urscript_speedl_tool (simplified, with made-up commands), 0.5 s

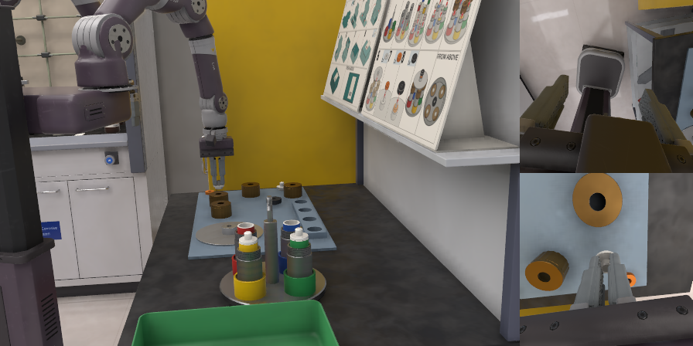R -136 378 1530, 0 100 0, -99 0 -11, 11. L -429 211 1629, 0 100 0, 96 0 -29, 94. Base. Camera 442, -1 23 97, 100 4 0

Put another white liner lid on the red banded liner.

right: speedl(in_tool([0.206, -0.069, -0.060, 0.00, 0.00, 0.00]), a=5)
right: rq_move(254)
left: speedl(in_tool([-0.001, 0.001, 0.000, 0.00, 0.00, 0.00]), a=5)
left: rq_move(0)
set_base([0.000, 0.000, 0.000])
